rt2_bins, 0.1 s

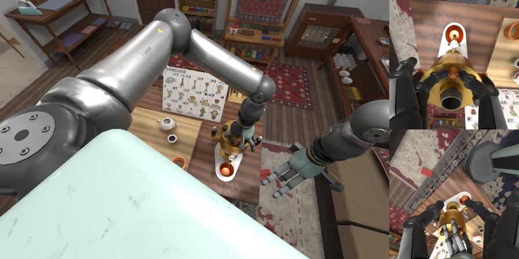R 424 -140 341, -1 0 -100, -94 35 1, 40, tips 0 -30 145, 23 103 129, 0 28 147, -23 102 129. L 484 70 250, 0 0 -100, -33 94 0, 19, tips 0 18 145, 23 -78 145, 0 -19 146, -23 -84 143. Base. Head 35 58. Camera 109 35 875, 43 31 -85, 57 -82 0

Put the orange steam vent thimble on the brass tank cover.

0 128 128 128 128 128 128 172 128 128 128 128 128 128 128 128 128 128 128 128 127 129 134 128 128 128 190 128 132 128 128 123 126 128 125 128 128 124 125 128 128 128 128 128
